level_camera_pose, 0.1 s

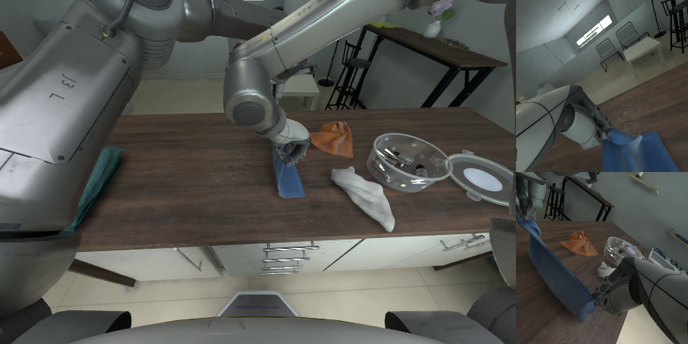R 72 331 344, -4 100 9, 93 0 36, 0, tips 18 48 133, 27 55 136, 5 50 135, -11 51 131. L 57 328 641, -3 99 10, 29 11 -95, 0, tips 17 -40 134, 25 -51 135, 6 -52 136, -11 -51 132. Base. Head 0 49. Camera 1379, 0 75 66, 100 0 0
R518583336496600509593500536000t500500500i500500500m500500500r500500500 L514582410497599510529511405000t500500500i500500500m500500500r500500500 B500500500 E500500

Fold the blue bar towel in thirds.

R519583336496600509594500535000t505538478i491474486m500489493r500501500 L517582410498599510528510405000t505461479i493522488m499514492r500499500 B501499507
